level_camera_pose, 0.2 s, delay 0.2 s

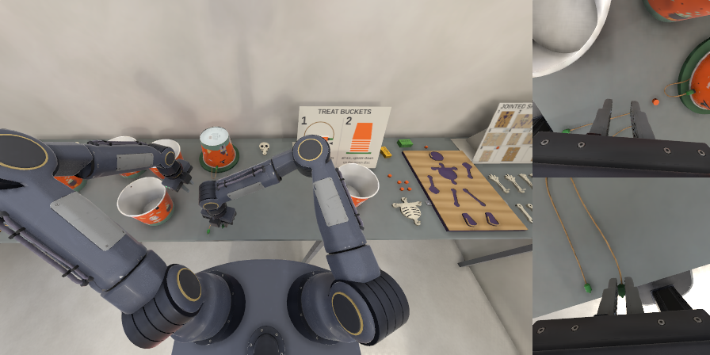R -166 713 285, -1 100 1, 97 1 -25, 10. L -320 655 423, 3 99 15, 35 -15 93, 26. Base. Head 0 54. Camera 778, 0 81 58, 100 0 0
R458678321499600501597501475010 L420664356503599515535485593026 B500500500 E500500

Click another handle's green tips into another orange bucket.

R473668324500600500585500447000 L425668346504599511563489577026
